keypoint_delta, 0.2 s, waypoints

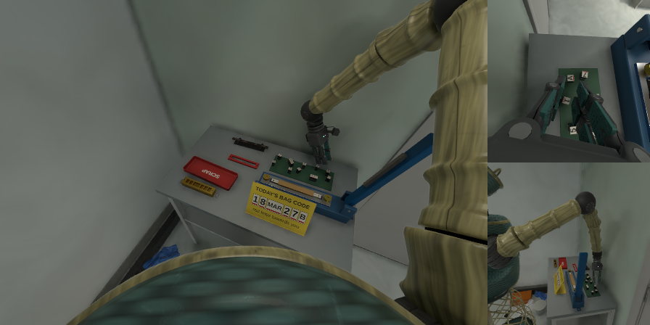R 358 645 577, 38 87 -32, -66 1 -75, 23. Base. Head -2 49. Camera 731, 0 76 65, 100 0 0

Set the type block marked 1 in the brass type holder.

R498507498500501499499501500 B500500500 E501500
